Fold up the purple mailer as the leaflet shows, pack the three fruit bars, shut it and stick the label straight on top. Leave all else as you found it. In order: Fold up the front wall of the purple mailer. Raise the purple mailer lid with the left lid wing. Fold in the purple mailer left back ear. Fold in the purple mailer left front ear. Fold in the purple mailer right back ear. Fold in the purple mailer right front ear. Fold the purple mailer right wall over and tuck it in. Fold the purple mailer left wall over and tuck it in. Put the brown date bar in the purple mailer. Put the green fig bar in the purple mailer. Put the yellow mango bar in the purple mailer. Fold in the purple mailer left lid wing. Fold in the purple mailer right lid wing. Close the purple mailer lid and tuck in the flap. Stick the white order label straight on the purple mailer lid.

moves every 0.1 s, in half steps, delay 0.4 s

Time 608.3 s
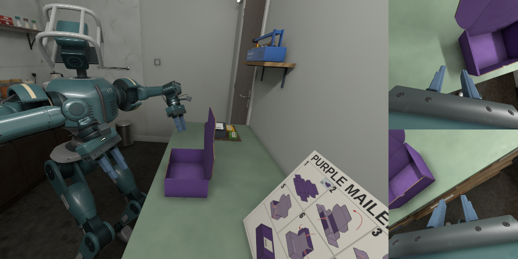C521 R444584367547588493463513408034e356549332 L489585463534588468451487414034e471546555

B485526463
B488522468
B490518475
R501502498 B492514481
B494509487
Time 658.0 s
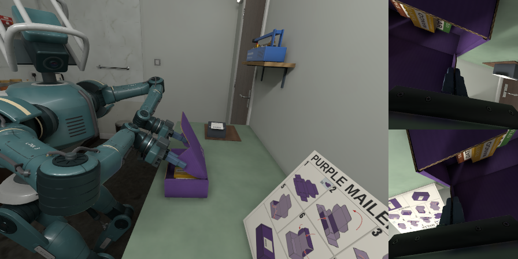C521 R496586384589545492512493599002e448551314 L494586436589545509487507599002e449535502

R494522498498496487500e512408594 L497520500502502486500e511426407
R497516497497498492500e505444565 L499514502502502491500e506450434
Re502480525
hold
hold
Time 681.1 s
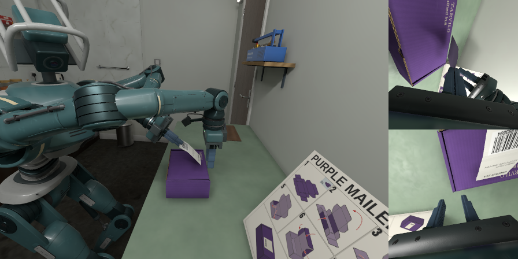C521 R516580380500600500496500600036e454524338 L490576405582551474553415502000e450520489

R497504513 L497526497
R492508528 L494524498
R487512546 L491522498
R481516560 L490520499e504506493
R478522566 L489518501
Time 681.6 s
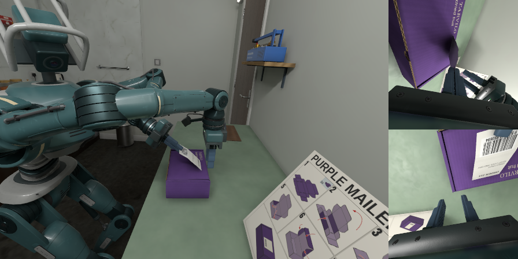C521 R516580381500600500496500600036e454524338 L490582404582551474553415502000e452524487

R481526563 L489518501
R485530555 L492518501
R485534548 L494518500
R487540536 L496516499
R492542525 L496518499
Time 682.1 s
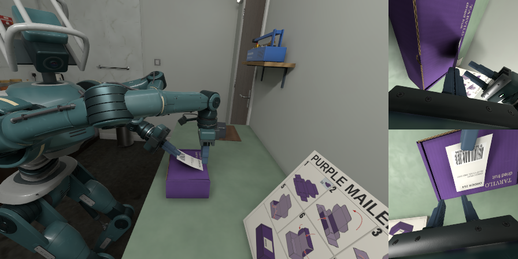C521 R511584394500600500496500600036e455525344 L488587403582550474553415502000e453527485

R497536513 L497518500
R499526504 L497516500
R500522500
R500520500 L498504499
R500514500
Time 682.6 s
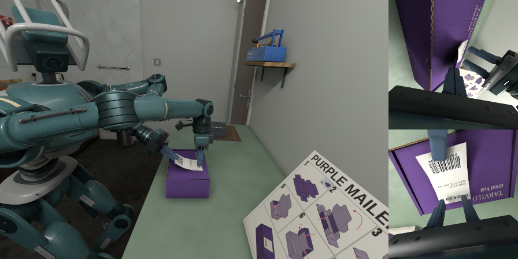C521 R509594404500600500496500600036e456529351 L486592403582551474553415502000e454530483

hold
hold
L500500500502500501514
R500512500
hold
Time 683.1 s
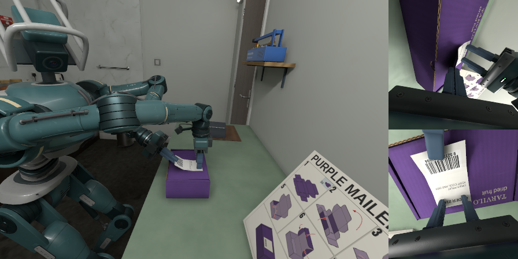C521 R509597405501600500496500600036e457531351 L486594403583550474553415502000e455532483

hold
R501512498
hold
L500500500
R501510498 L497498500
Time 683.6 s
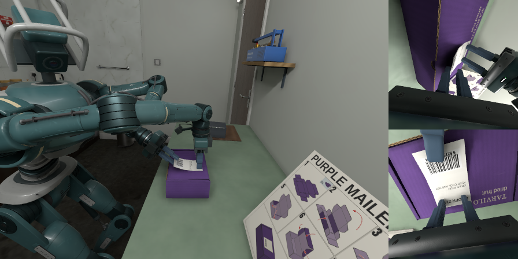C521 R509597405501600500496500600036e457531351 L486594403582551475553415502014e455531483

L487492502499500502500
L474484506499500504500
R503508497 L466476513500500513500e489470519
L464470524499500520500e480462538
R498502496 L470468545499500528500e467462569
R493492496 L479468568499500536500e448462601
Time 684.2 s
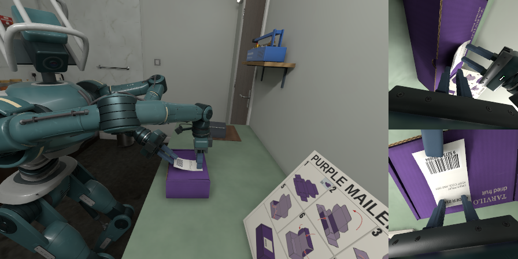C521 R509597405501600500496500600036e457531351 L484592404582551474553416502014e455531483

R479488497 L486466585499500538500
R462490499502500501500 L488462595497500537500
R462502499 L491464600498500533500
R477516499 L495466601499500526500
R493520499 L499476578499500517500
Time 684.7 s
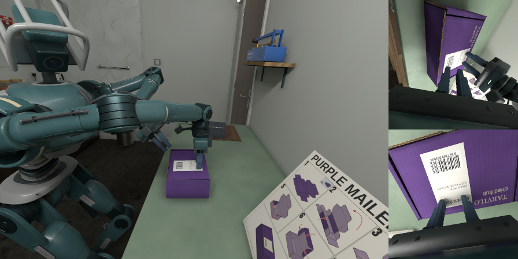C521 R508596404500600500496500600036e457531350 L476584415568569474572430503014e448522497

L500490540
R497502500
R491492498
R477488499 L500502500
R462488499
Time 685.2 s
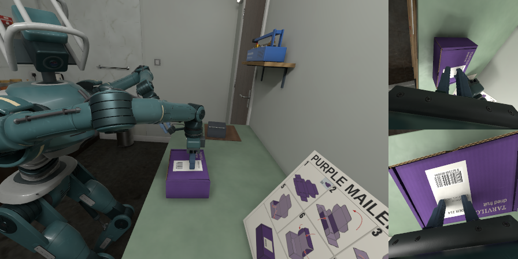C521 R502597404500600500496500600036e456529346 L474576438551581472585448504014e426522524

R462502499
R479516497
R493520499
hold
R497502500
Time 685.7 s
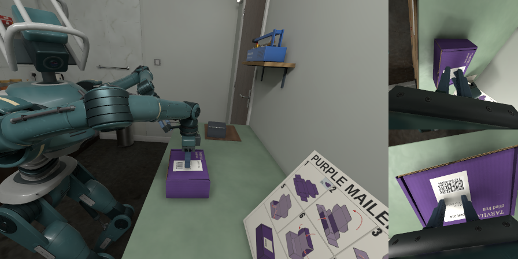C521 R496595404500600500496500600036e455526343 L474576438551582473585448504014e426523525

R490490499
R476486501e492482491
R462488499e489476485
R462502499 Le497490497
R477516499
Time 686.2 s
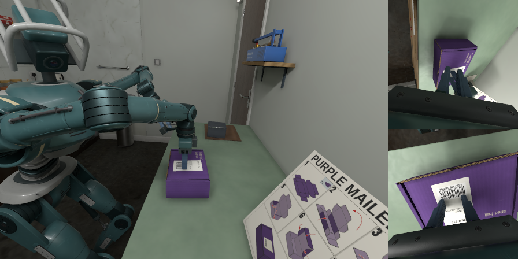C521 R494597404500600500496500600036e455526342 L475576438551582473585448504014e426522525

R493520499
hold
R500506500
hold
hold
